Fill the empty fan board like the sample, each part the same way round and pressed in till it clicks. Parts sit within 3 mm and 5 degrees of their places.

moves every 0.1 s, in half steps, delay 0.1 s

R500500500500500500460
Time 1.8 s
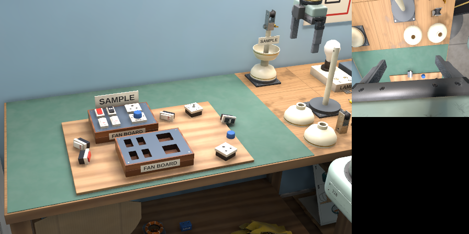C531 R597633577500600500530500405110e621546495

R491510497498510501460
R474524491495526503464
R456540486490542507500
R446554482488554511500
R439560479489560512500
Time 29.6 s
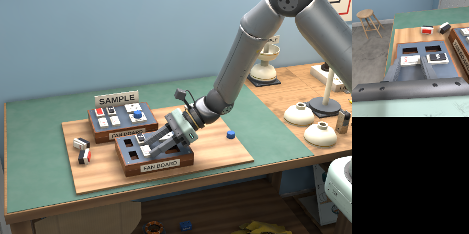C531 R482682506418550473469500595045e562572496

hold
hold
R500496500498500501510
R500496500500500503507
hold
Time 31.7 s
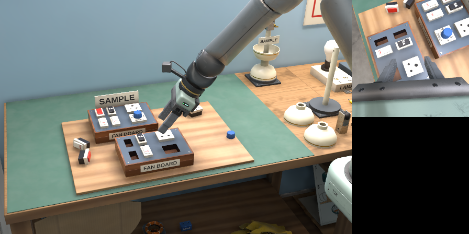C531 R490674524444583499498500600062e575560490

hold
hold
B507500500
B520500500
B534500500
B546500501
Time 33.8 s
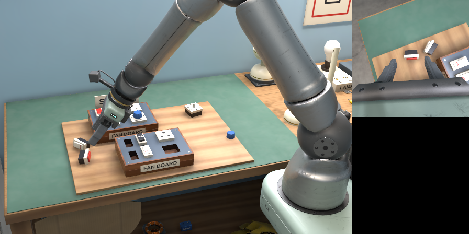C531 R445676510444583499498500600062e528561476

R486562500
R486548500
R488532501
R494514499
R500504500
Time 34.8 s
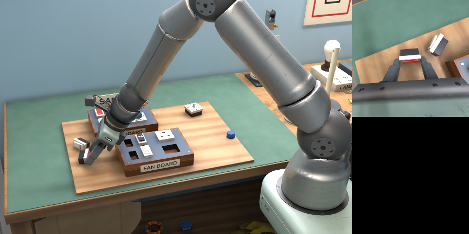C531 R441692510444583499498500600045e519570482

R500502500500500500490
R500502500500500500490
hold
hold
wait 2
R506494501500498490500e500496490
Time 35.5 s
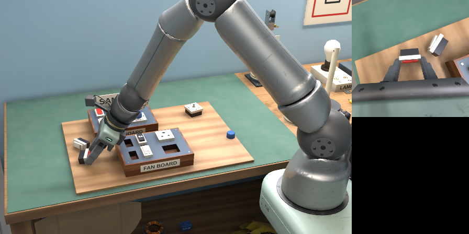C531 R441692510444583499498500600045e519570482

R511488502501496480500
R516482506501494473500
R525476507503492462500
R532470507503490452500
R536466509506490445500
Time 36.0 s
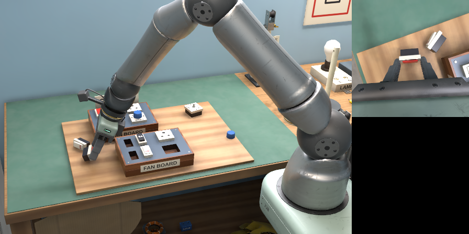C531 R445688511462593497493500600045e516570472

R539462514508488441500
R541460513510488440500
R540462512510488440500
R538464510510488440500
R540464512512488440500
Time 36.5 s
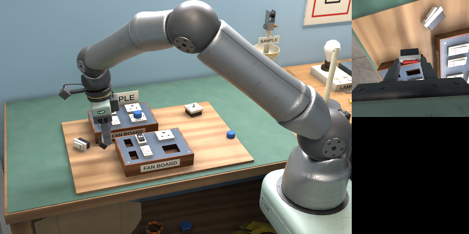C531 R455678514516599503482500598045e507579459

R540462509513488442500
R537464508513488442500
R533484509514490449500
R527508508510492459500
R519528504506494474500
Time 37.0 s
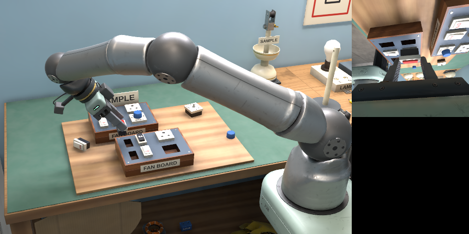C531 R465669517562576519472499596045e497594455

R508538502502496489500
R502528499
R500514500
R500504500
hold
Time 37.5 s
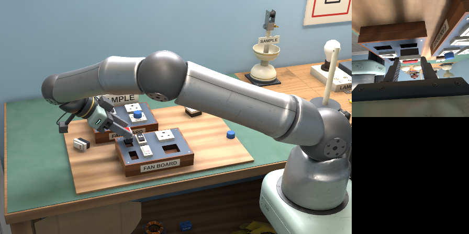C531 R468675518571567524469500595045e494602454

hold
R501506497500502500500
R501512497
R500512500
R500508500
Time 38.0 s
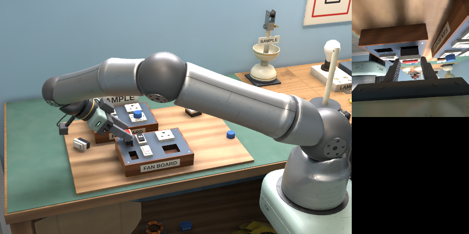C531 R468677517571567523469500595045e493602454

R500510500
R500514500
R500510500
hold
R499502498
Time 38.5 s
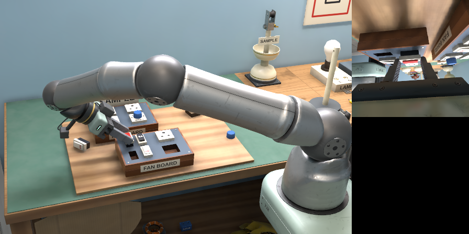C531 R468679518571566523469500595045e493604454

hold
R499504498
R500510500
R500518500
R502524499499500503500
R503522501499500506500
R506526501497500507500
